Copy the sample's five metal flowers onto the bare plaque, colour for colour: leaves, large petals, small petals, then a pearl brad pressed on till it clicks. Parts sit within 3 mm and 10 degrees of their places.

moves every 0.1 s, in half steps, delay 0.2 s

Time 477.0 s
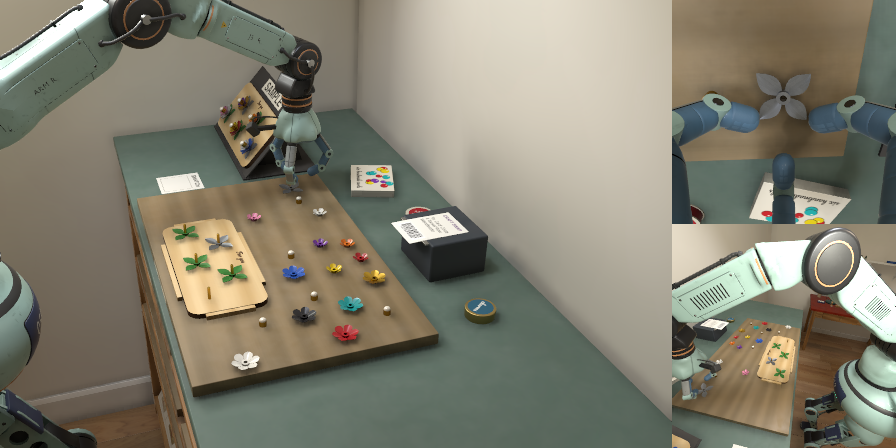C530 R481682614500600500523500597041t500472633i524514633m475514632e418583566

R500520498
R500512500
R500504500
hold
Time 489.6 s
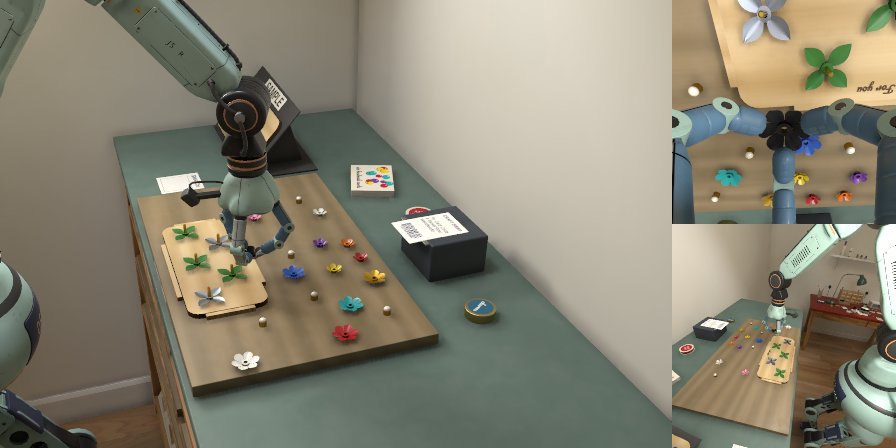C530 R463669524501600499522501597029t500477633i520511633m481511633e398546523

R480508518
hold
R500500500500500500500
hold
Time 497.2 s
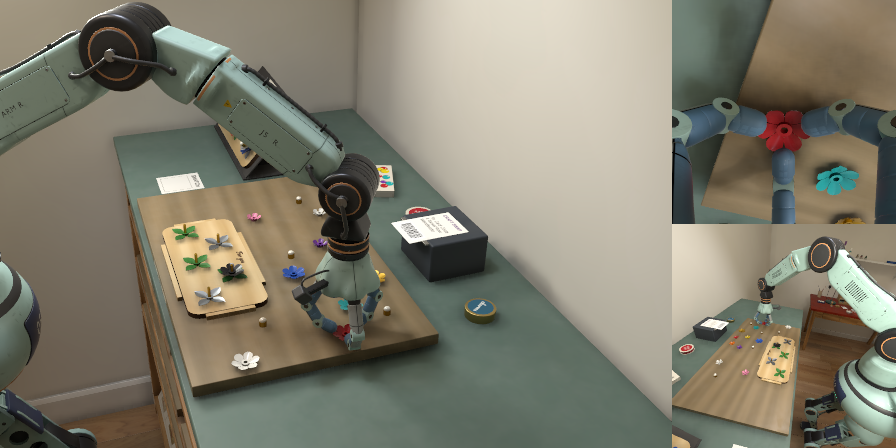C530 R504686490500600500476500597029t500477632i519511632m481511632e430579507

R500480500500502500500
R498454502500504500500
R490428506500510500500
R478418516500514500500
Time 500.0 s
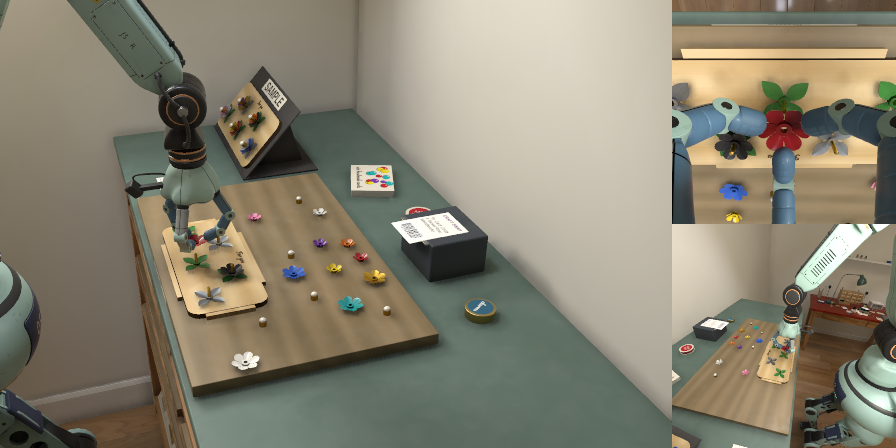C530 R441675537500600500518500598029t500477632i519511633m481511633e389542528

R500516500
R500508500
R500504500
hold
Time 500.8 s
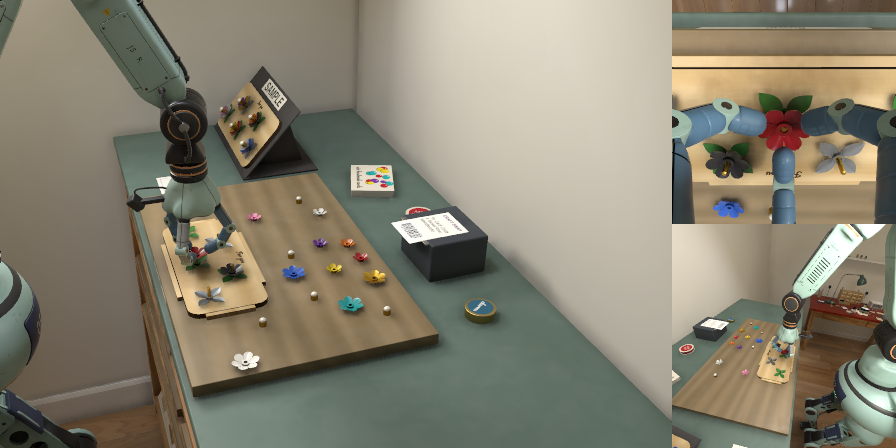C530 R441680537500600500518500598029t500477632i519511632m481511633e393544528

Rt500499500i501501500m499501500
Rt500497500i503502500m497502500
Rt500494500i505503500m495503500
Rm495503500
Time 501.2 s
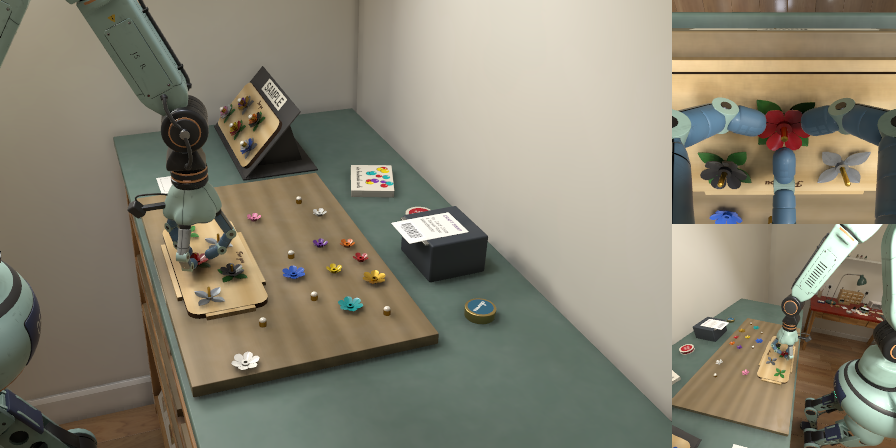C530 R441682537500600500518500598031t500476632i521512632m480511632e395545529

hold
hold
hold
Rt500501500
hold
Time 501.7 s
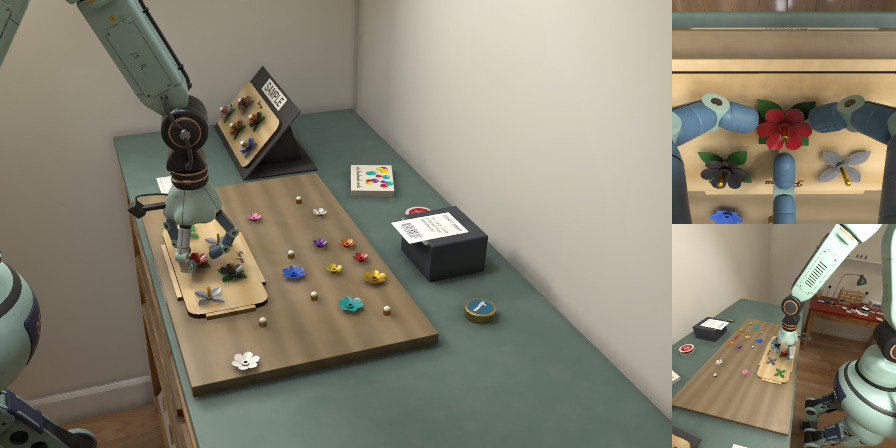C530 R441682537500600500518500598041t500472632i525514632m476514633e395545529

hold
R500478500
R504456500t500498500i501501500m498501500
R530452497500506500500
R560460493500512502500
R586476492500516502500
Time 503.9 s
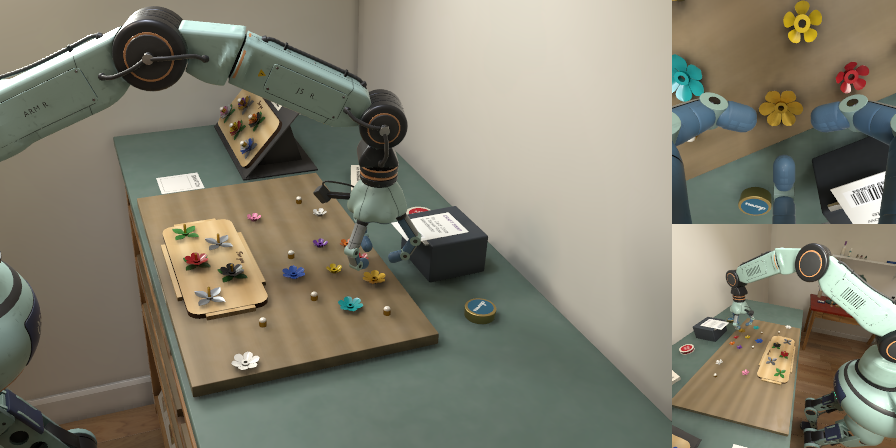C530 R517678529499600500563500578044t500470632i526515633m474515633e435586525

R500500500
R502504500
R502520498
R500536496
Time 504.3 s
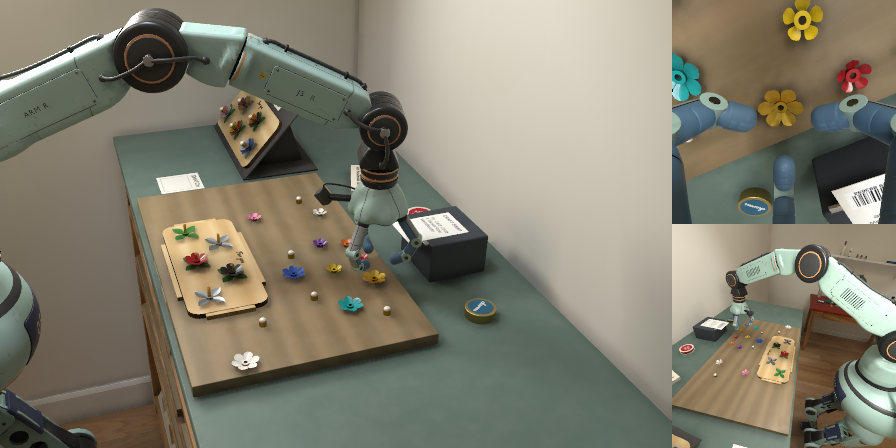C530 R517678529500600500563500578044t500470632i526515633m474515633e435586525

R500540496
R500534498
R500516500
hold
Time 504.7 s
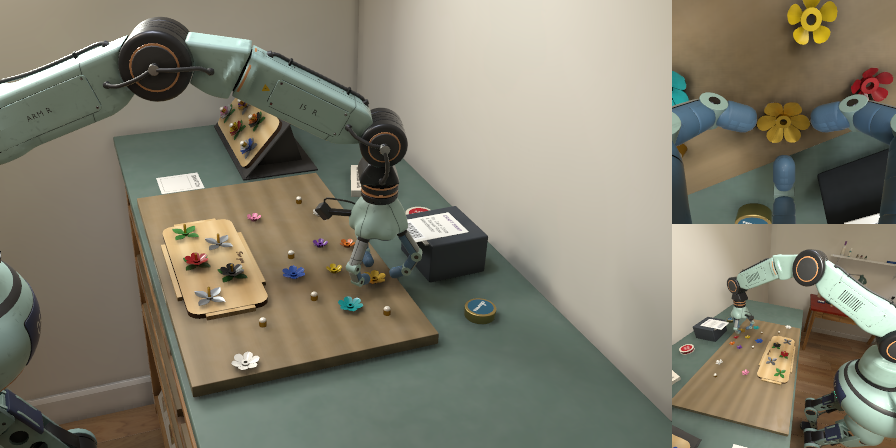C530 R517685528500600500563500578044t500470632i526515633m474515633e436589525

hold
Rt500503500i496498500m504497500
hold
Rt500506500i496498500m504498500
Ri496497500m505498500
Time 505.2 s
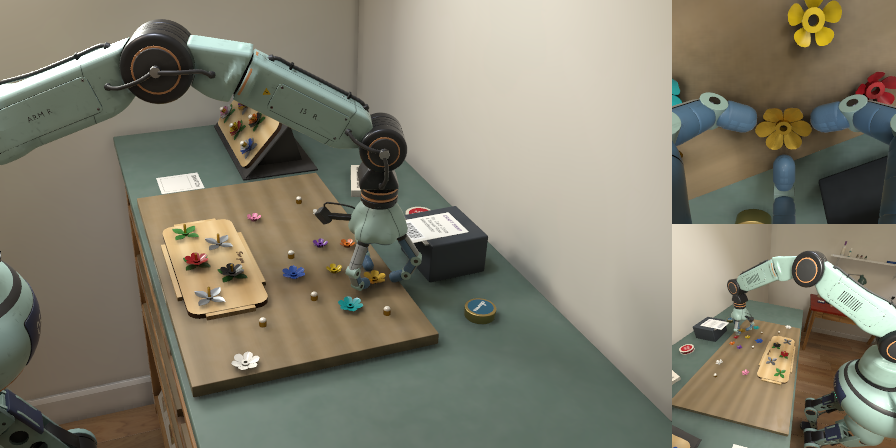C530 R517686529500600500563500578041t500471632i524514633m475514633e436589525

Rt500504500i496497500m504498500
Rt500498500i496497500m504497500
R500502500i500501500m504497500
Rt500499500i499500499m501500499
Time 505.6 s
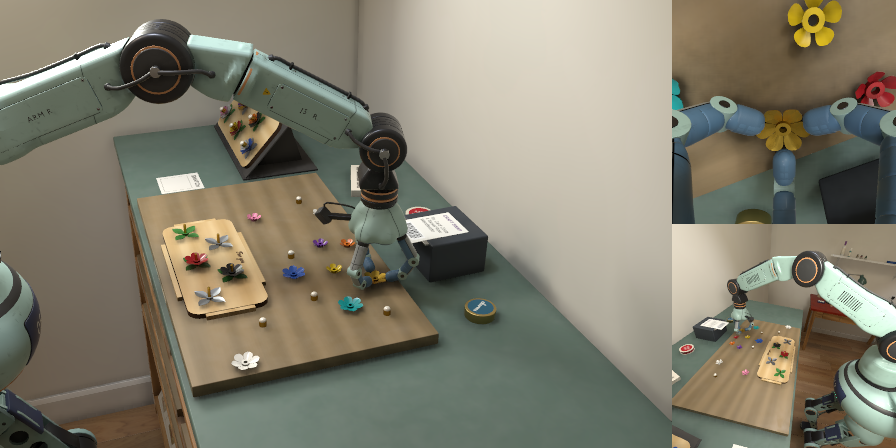C530 R517686529500600500563500578030t500476632i519511633m481511633e436589525

R500502500t500503499i496498498m503499498
Rt500504499i495497497m504498497
hold
Ri495498498
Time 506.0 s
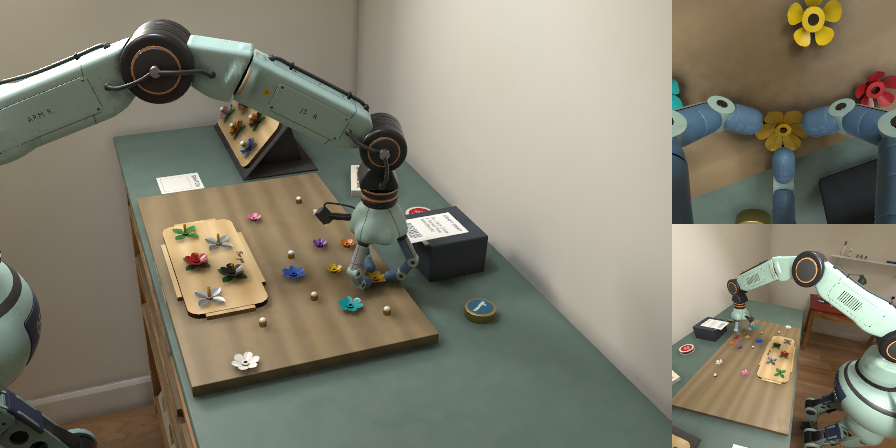C530 R517686529500600500563500578029t500476632i519510632m481510632e436589525

Rm505498498
hold
hold
R500482500500496500500
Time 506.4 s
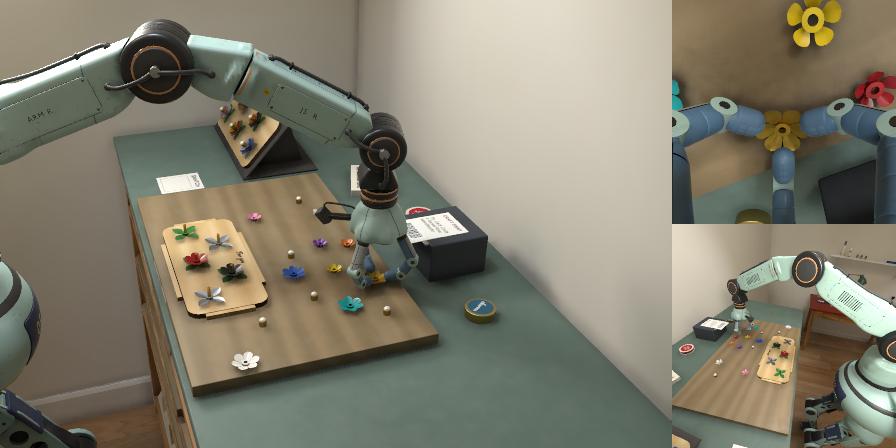C530 R517686529500600500563500578029t500476632i519510632m481510632e436589525

R498458500500494500500
R492432502500490500500
R480420508500486500500
R452438519500482500500
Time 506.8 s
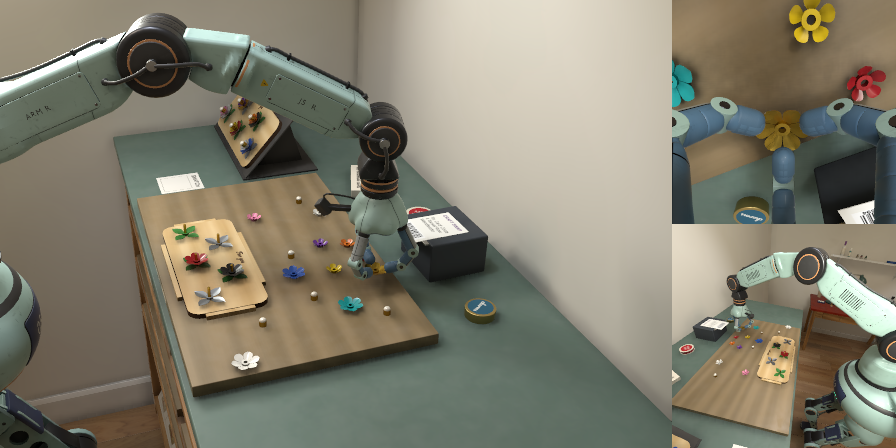C530 R516678529500600500559500581029t500476632i519510632m481510632e434585525

R421468528500480500500
R407486534500482502500
R405494536498484502500
R405500536498484502500
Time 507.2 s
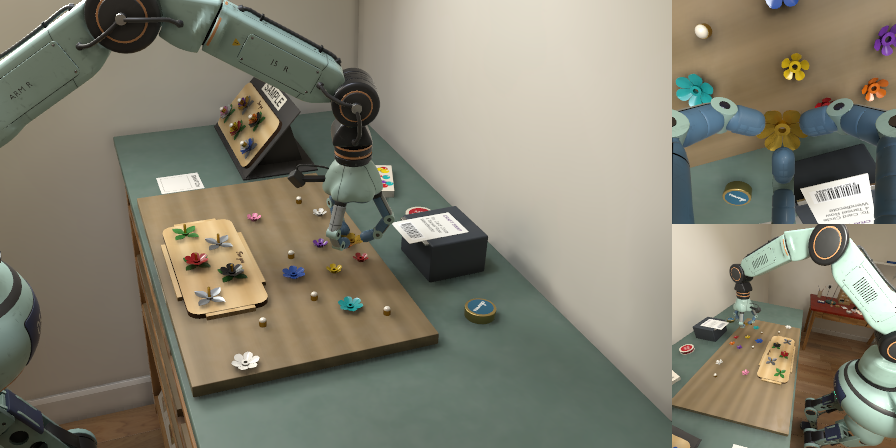C530 R502669534501600500547499588029t500476632i519510632m481510632e423568527

R403502536500484502500
R403500536502484502500i494499497
R403500536500484502500
R405500536500484502500
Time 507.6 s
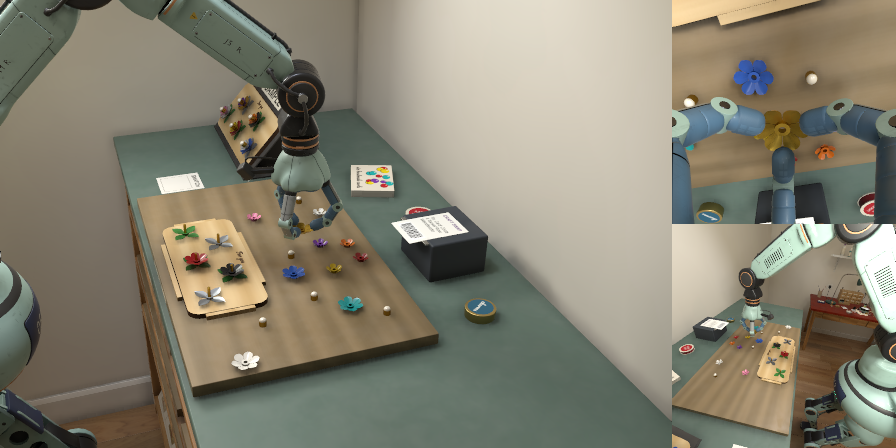C530 R481669542501600500536500593029t500476632i519510632m481510633e410555530

R405500534500484502500
R405502534500484502500
R409504532500484500500
R429508527500490500500
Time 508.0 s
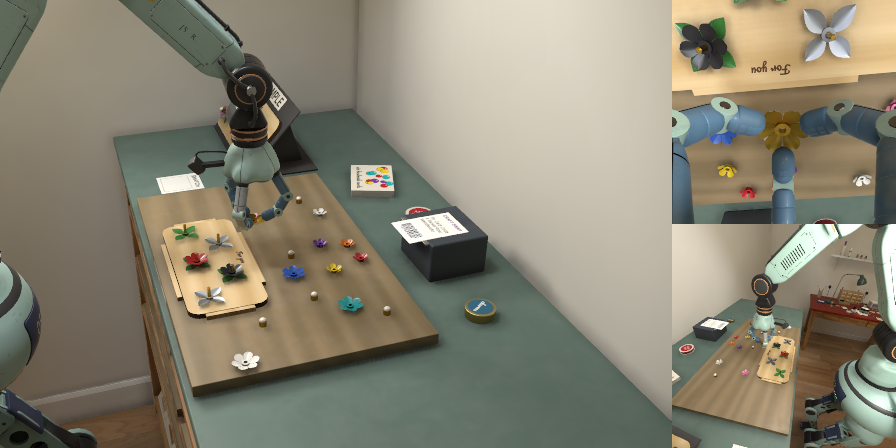C530 R460669550500600500524500597029t500476632i519511632m481510633e397547532

R454512517500496502500
R476510509
hold
Rm506498497
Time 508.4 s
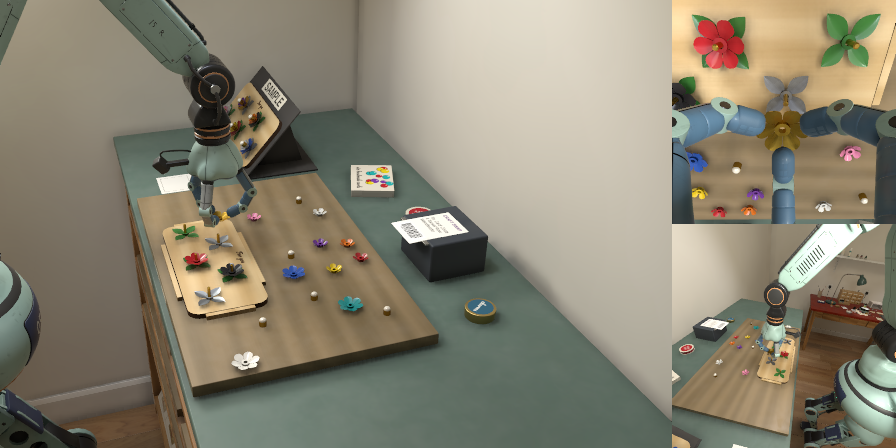C530 R448671554501600499519500598029t500476632i519511632m481510633e392544533

hold
R502502500
R502514500
R502528500
R500530500
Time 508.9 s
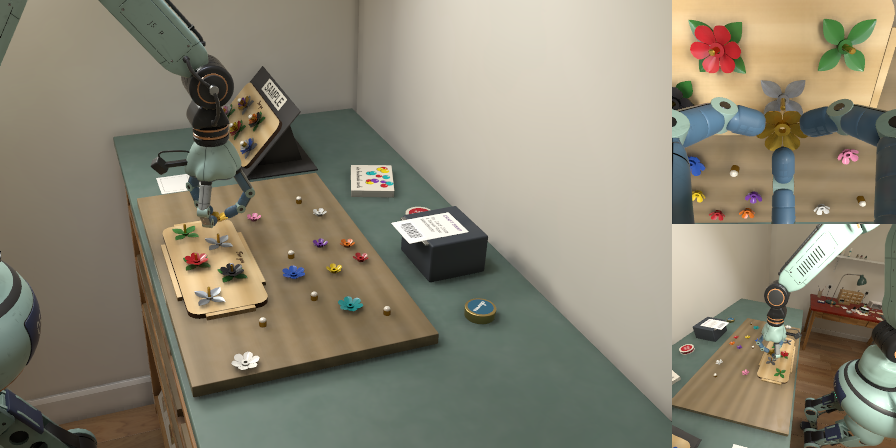C530 R448671554500600500519500598029t500476632i519511632m481510633e393545534

R500524500
R500520500
R500516500
R500508500
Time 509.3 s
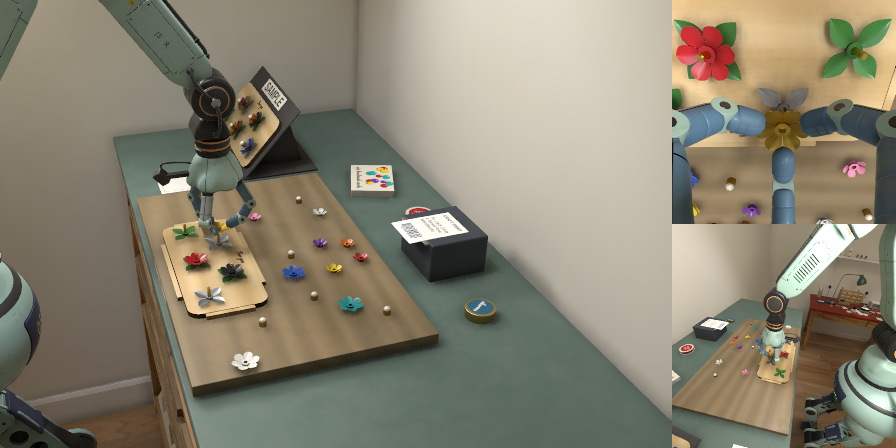C530 R449677554500600500519500598029t500476632i519511632m481510633e396547535

hold
hold
R502512500t500501500i495499498m507498496
R502522500i496500498m505499497
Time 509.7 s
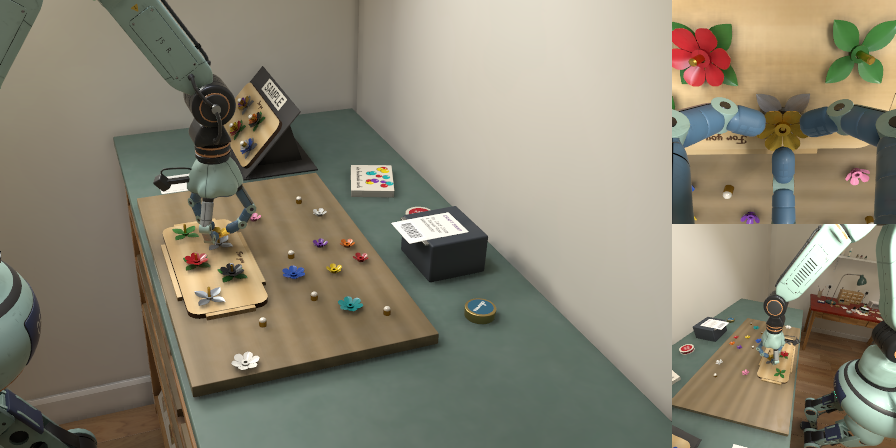C530 R448679554500600500519500598028t500476632i519511632m481510633e397547535

R502518500t500501500i498500499m502500499
Rt500499500i501501500m499500500
Rt500496500i503502500m496502500
Rt500494500i504503500m494503500
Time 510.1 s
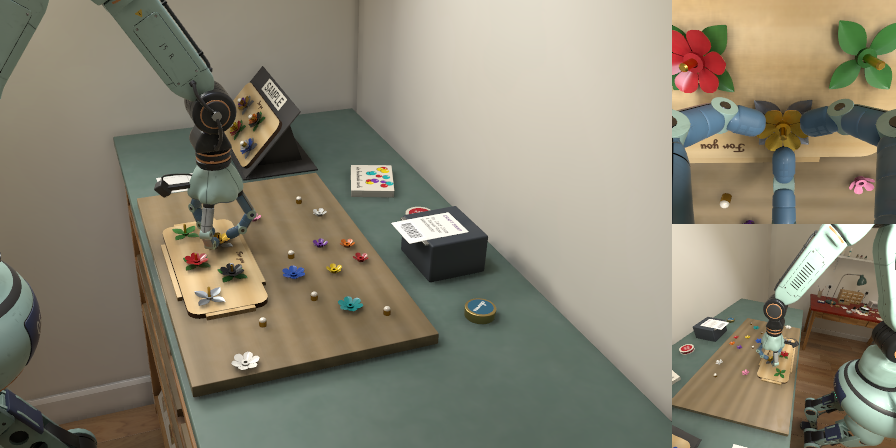C530 R448682554500600500519500598029t500476632i519511632m482511632e399549536

Rt500496500i504503500m494503500
hold
Ri502501500
Rm500501500
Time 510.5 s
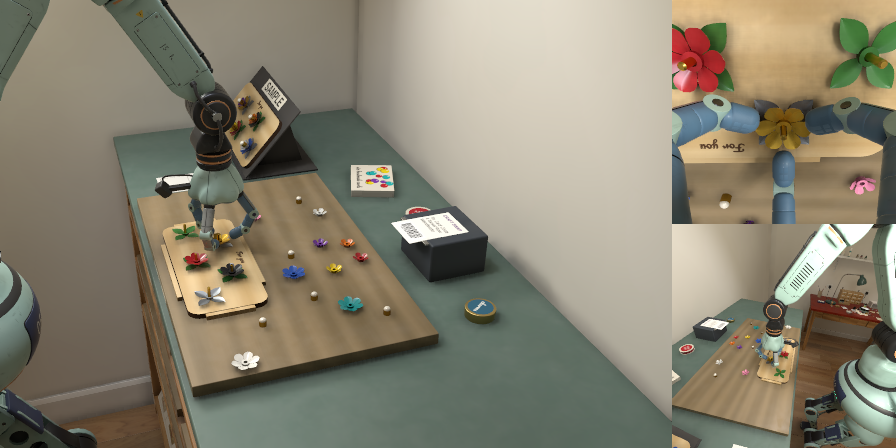C530 R449682554500600500519500598039t500471632i523514632m476513632e399549536

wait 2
R498478500
R502458498t500499500i501501500m499501500
R522452484500504500500
R549458469500508500500
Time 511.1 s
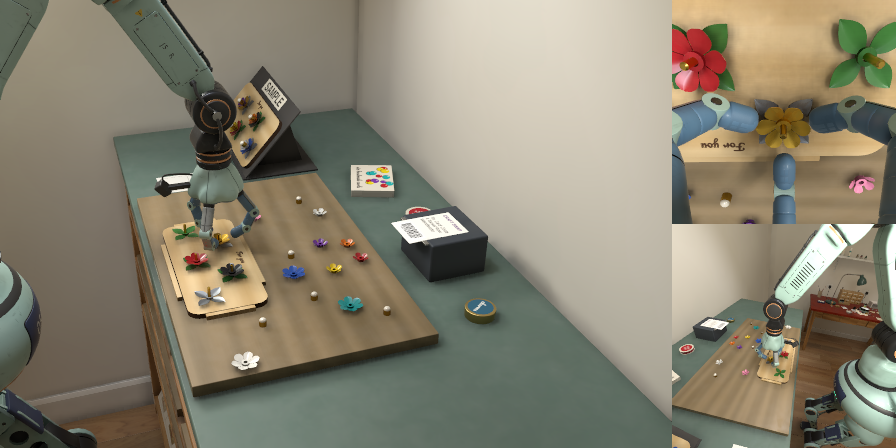C530 R449678554500600500519500598041t500471632i525514632m475514632e396547535

R569476457500512500500i501500500m499500500
R579494450500512500500
R581502448500514500500
R581502448500514500500
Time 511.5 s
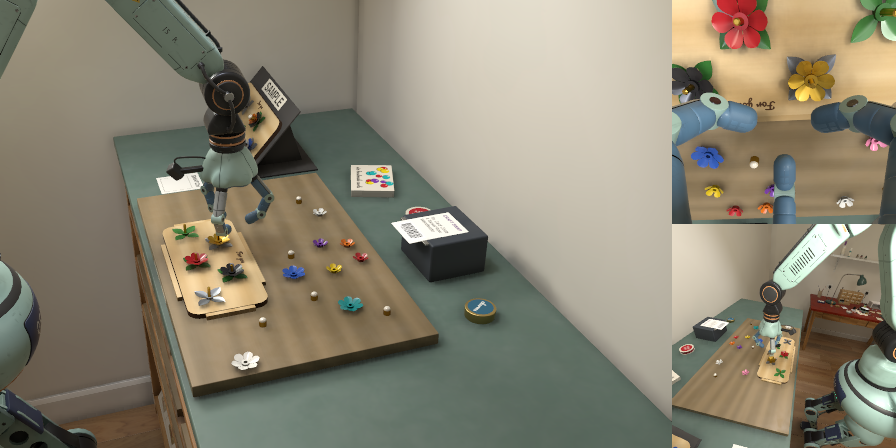C530 R460671547500600500526500597044t500470632i526515633m474515633e400548531

R579508450500512500500
R571516453500512498500
R551526467
R530530481
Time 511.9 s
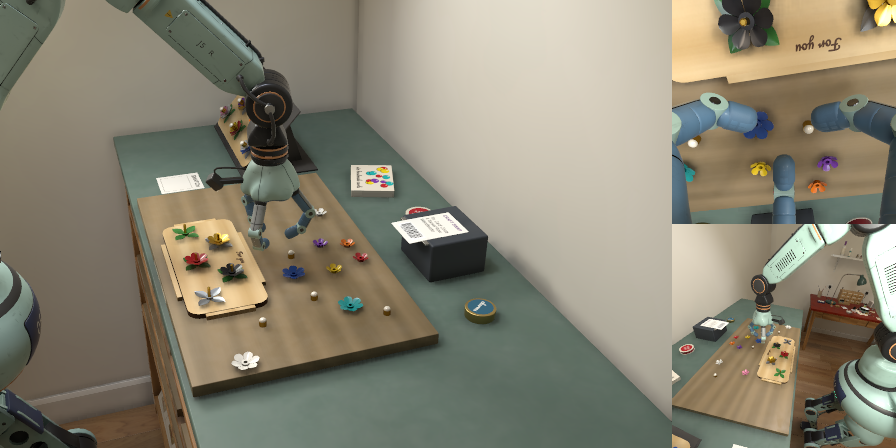C530 R477673536499600501535500594044t500470632i526515633m474515633e411556527

R512520492
R502506498
hold
hold
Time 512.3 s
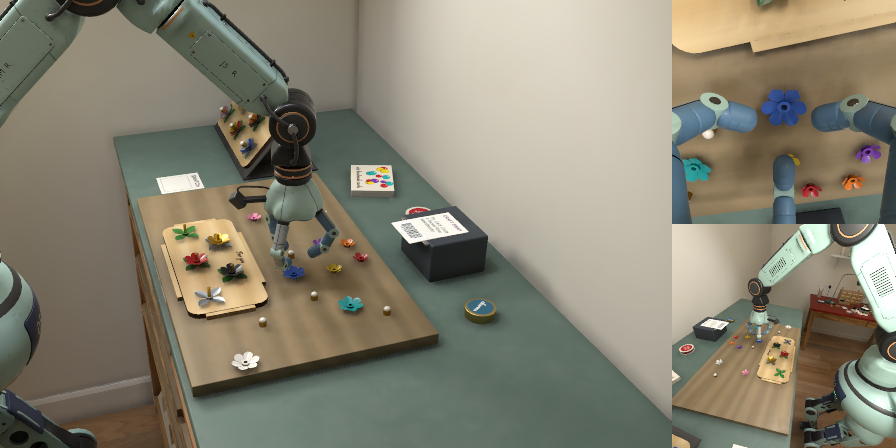C530 R483678532500600500537500593044t500470632i526515633m474515633e415559527

R500500500
R500504500
R500520502500502500500
R500536502
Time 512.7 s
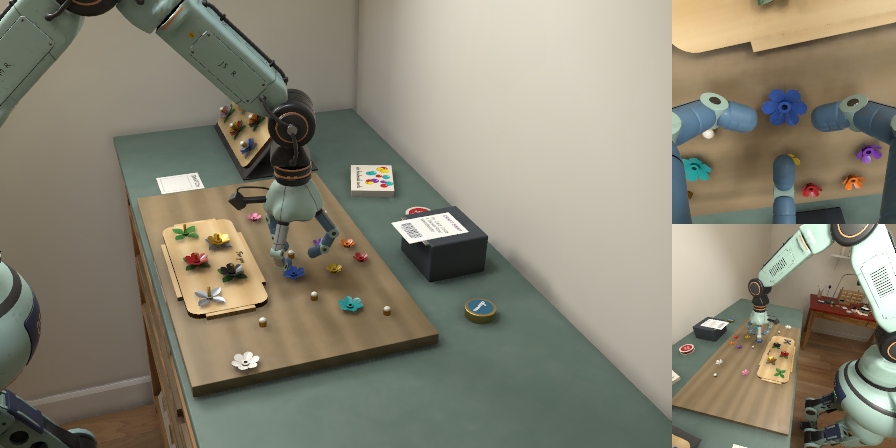C530 R483678532500600500537500593044t500470632i526515633m474515633e415559527

R502538502500502500500
R500532500
R500516500
hold
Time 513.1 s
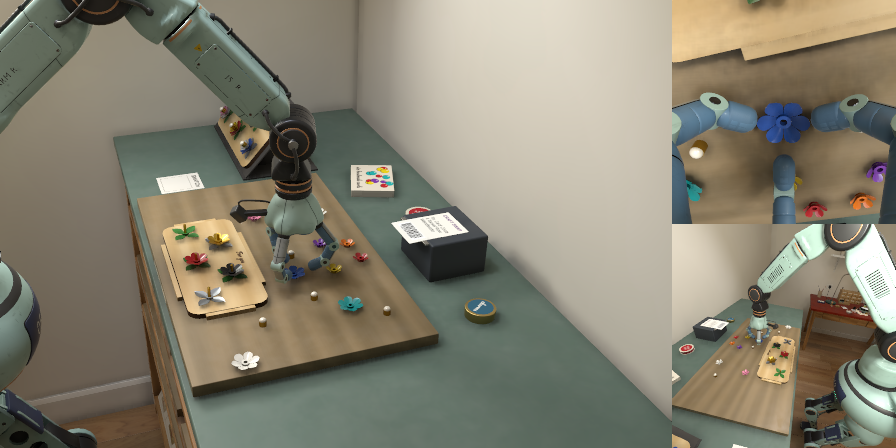C530 R483685532500600500539500592044t500470632i526515633m474515633e418563527

hold
Rt500506501i496498500m504497500
hold
Ri496498500m504498500
Rt500503500i496497500m505498500
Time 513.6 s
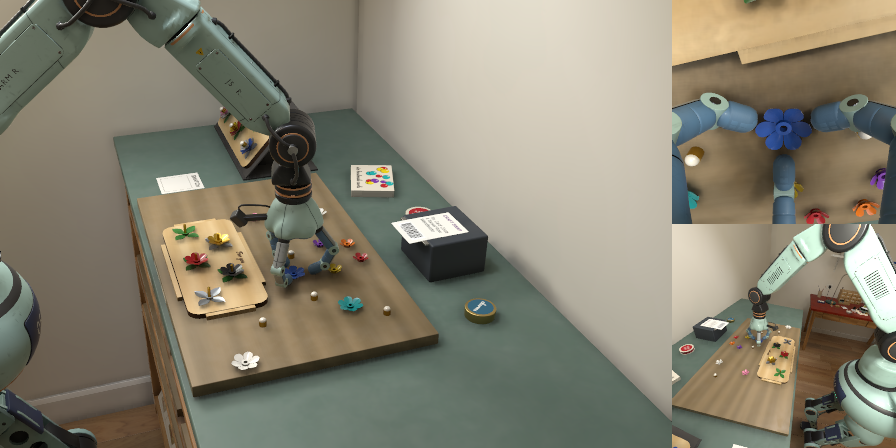C530 R483686532500600500539500592039t500473633i524514633m476514633e419563527

Rt500503500i496497500m504498500
Ri496497500m504498500
Rt500499500i499500500m500499500
Rt500501498i497499498m503498498
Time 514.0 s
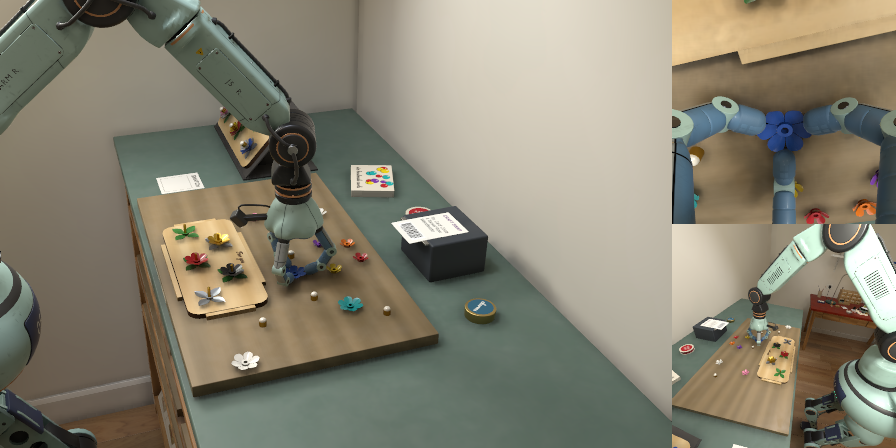C530 R483686532500600500539500592030t500477633i520511633m480512633e419563527

Rt500502497i495498497m504497497
Rt500502498
Rt500503499i495497498m505497498
hold
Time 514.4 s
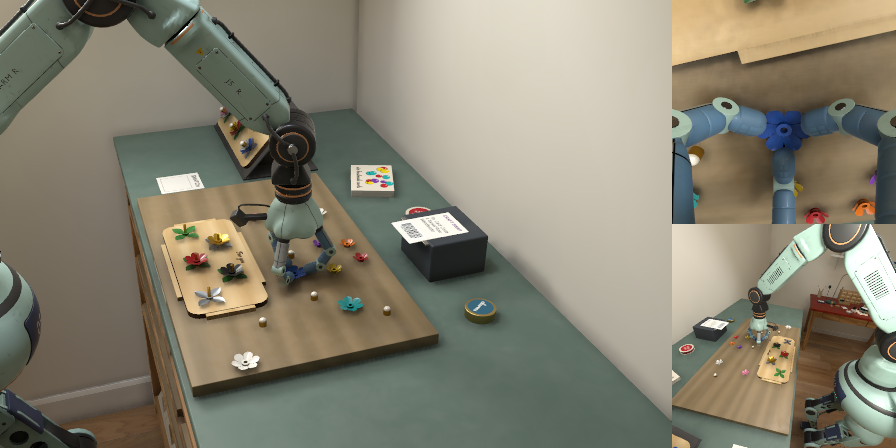C530 R483686532500600500539500592029t500477632i519511632m481511632e419563527

hold
R500482500
R498458500500496500500
R494434496500492500500
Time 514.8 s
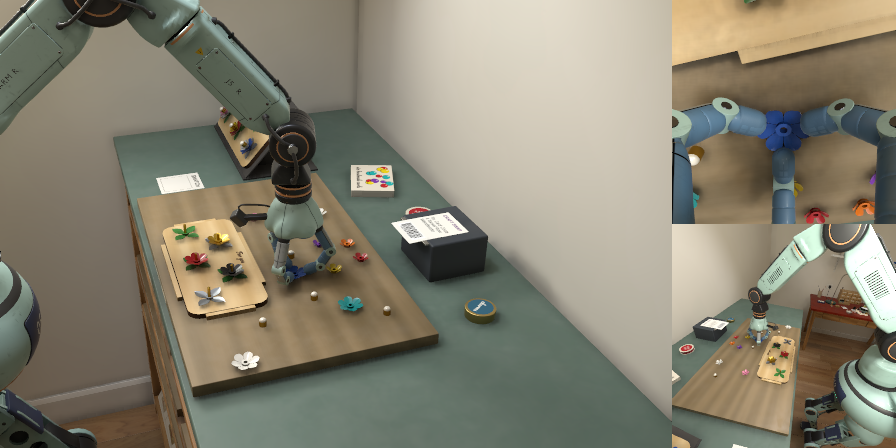C530 R483685532500600500539500592029t500477632i519511632m481510633e418562527

R484422490500490500500
R457438473500488500500
R431466457500486502500m505498497
R417486450500486502500
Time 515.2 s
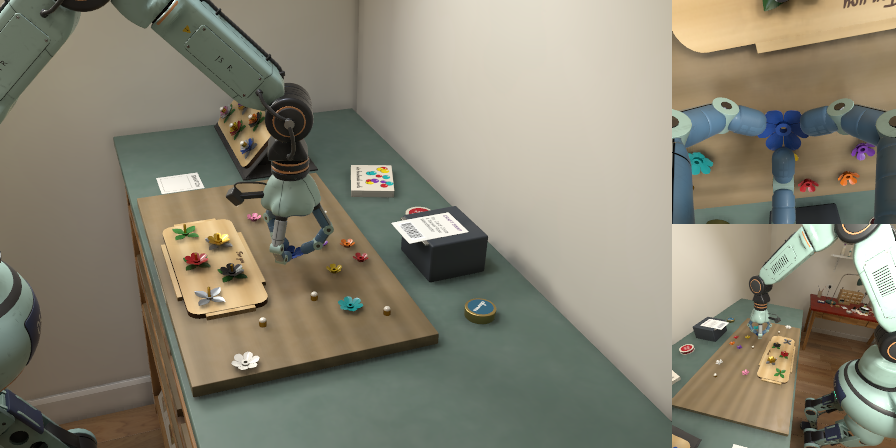C530 R478670529501600500532499595028t500477632i519511633m481510633e408554525

R415498448498488500500
R415502446498488500500
R419504448500490502500
R435508459500494502500
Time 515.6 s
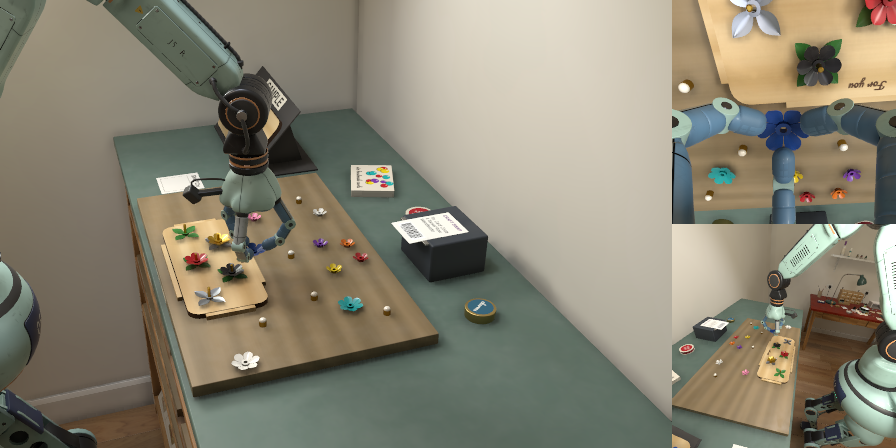C530 R460668518501600500522500597028t500477632i519511633m481510633e396545521

R457512473
R480508488498498502500
hold
R500500500
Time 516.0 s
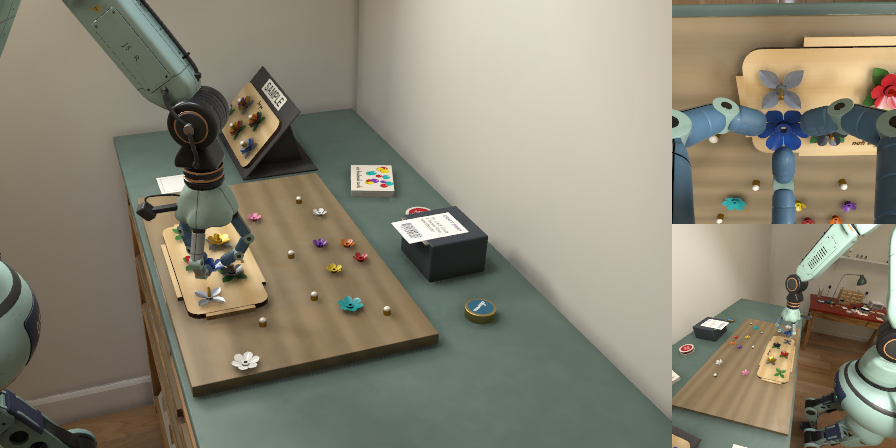C530 R450670512500600500520499598028t500477632i519511633m481510633e391542520

hold
R500504500
R500516500
R500530500
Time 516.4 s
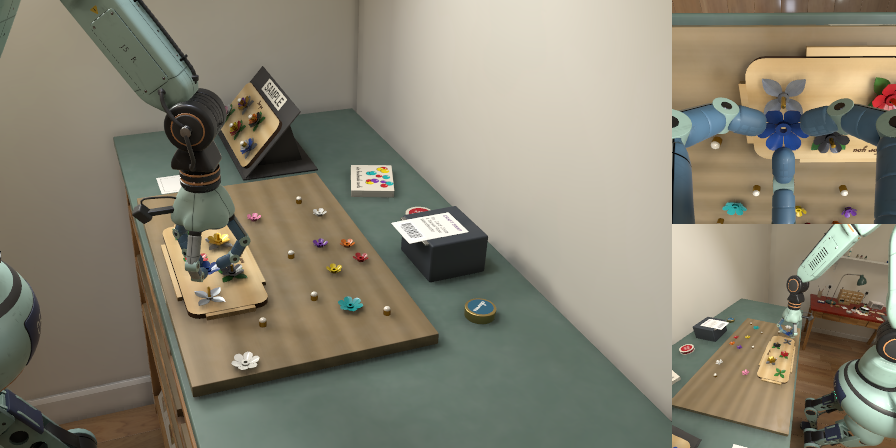C530 R450670512500600500519500598028t500477632i519511633m481510633e392543520

R500532500
R502526500
R500520500
R500516500
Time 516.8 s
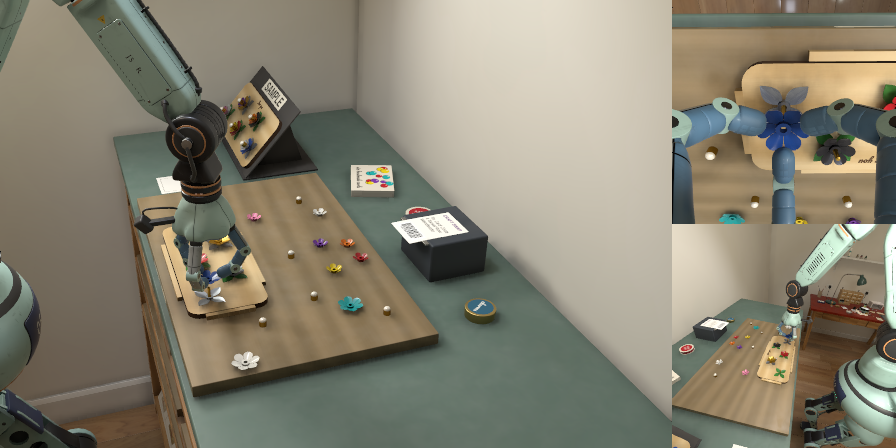C530 R450676512500600500519500598028t500477632i519511633m481510633e396545519

R500510500
hold
hold
hold
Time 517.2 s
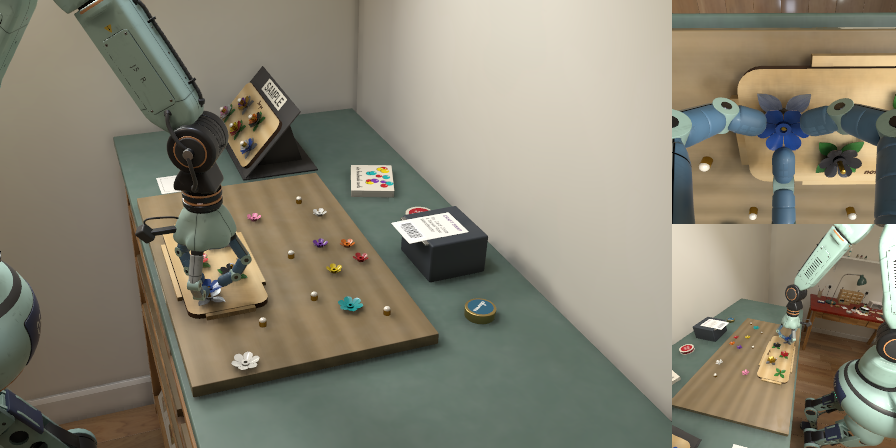C530 R450679512500600500519500598028t500477632i519511633m481511633e398546519

R500512500
R500522500t500502499i496499498m504498498
R500516500t500501499i499499499m501499499
Rt500499500i501501500m499501500
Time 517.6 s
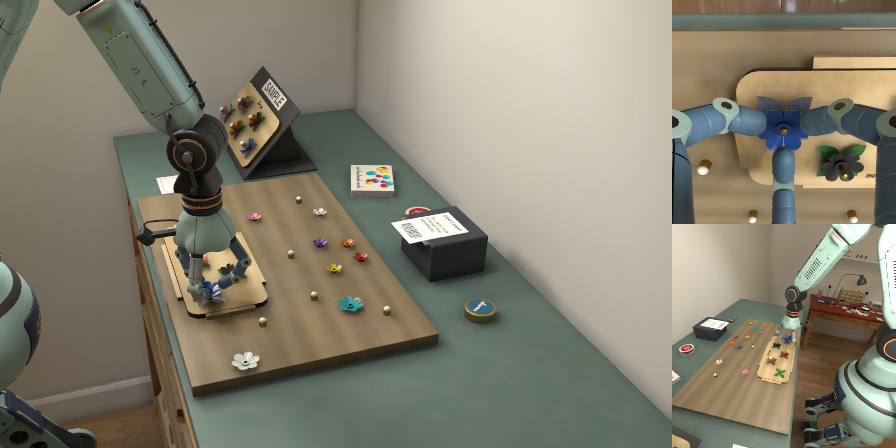C530 R450682512499600500519500598028t500477632i519511633m481510633e400547519

R500500500t500497500i503502500m497502500
Rt500494501i505503500m495503500
Rt500495500m495503500
Ri503502500
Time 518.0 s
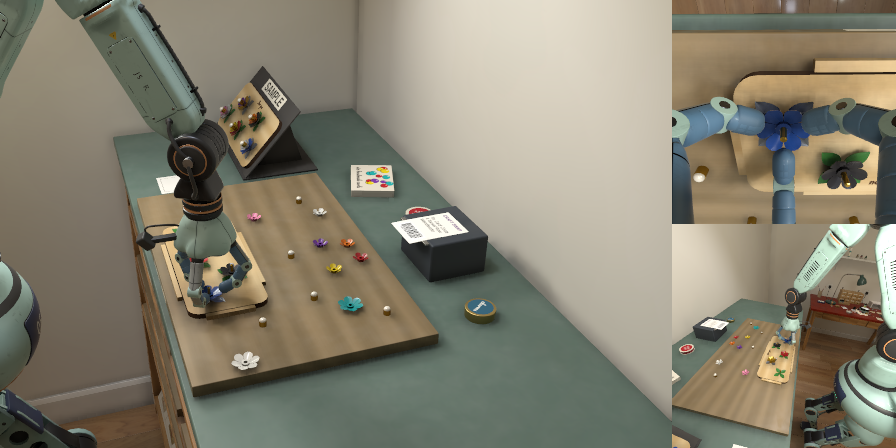C530 R450682512500600500519500598034t500474633i522512632m479512633e400547519

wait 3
Rt500501500
hold
hold
R500474500
R502450496500502500500t500498500i501501500m499501500
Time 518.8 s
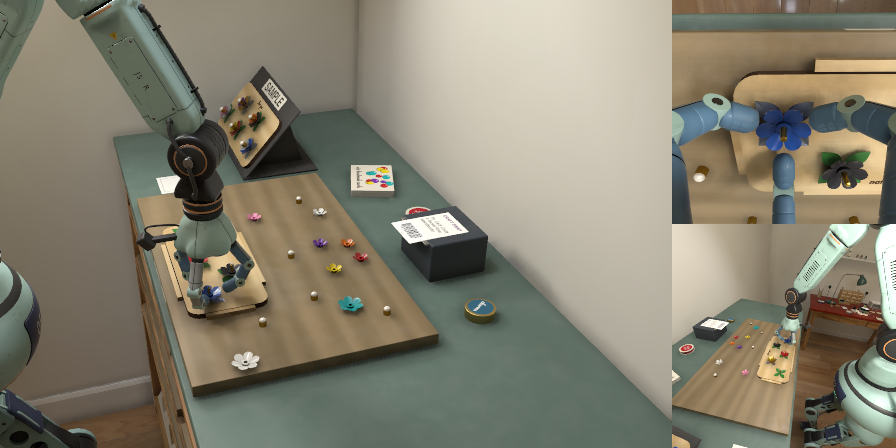C530 R450682512500600500519500598041t500472632i525514633m475514633e400547519

R513450472500512500500
R525464445500524500500
R536482425500532500500
R540496417500536500500
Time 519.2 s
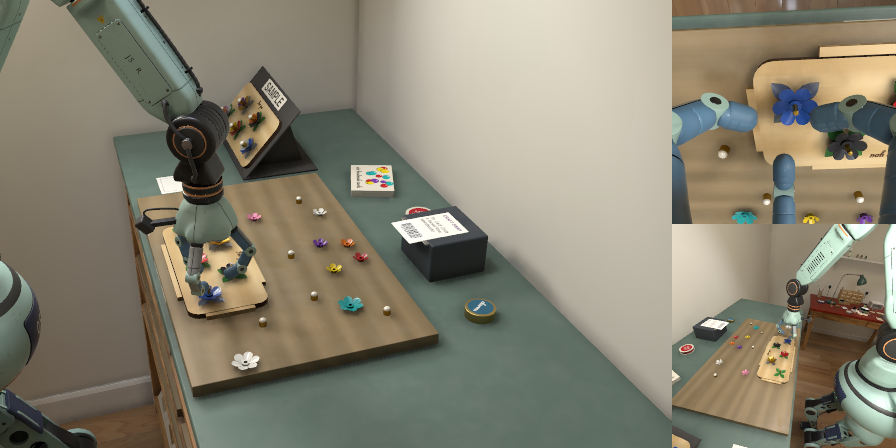C530 R453672506500600500528500596044t500470632i526515633m474515633e395544517

R540500415500536500500
R540500413500536500500
R538506415498536500500
R536512421498534500500
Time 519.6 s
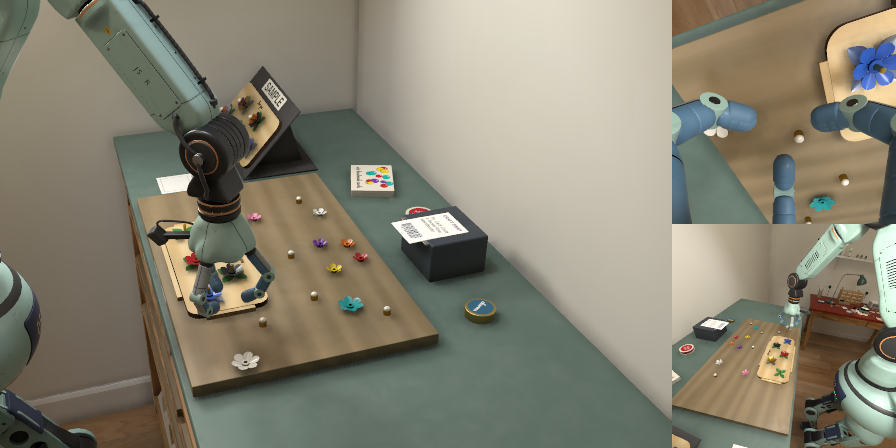C530 R461671487500600501553499585044t500470632i526515633m474515633e401549509

R527524443498520500500
R517534464
R508524484
R502508494500500498500
